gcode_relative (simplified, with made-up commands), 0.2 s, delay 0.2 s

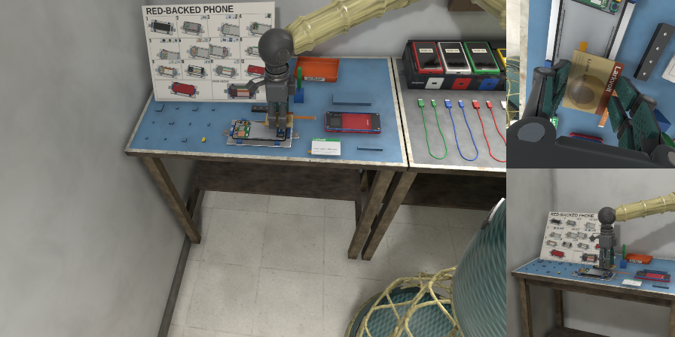R 752 -88 883, 0 -1 -100, 58 -82 1, 62. Base. Camera 271 425 1585, 46 -37 -81, -72 -69 -9

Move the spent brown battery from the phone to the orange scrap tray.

G91 G1 X-21.4 Y-38.8 Z0.4 A0.0 B0.2 C-0.5 S57.4
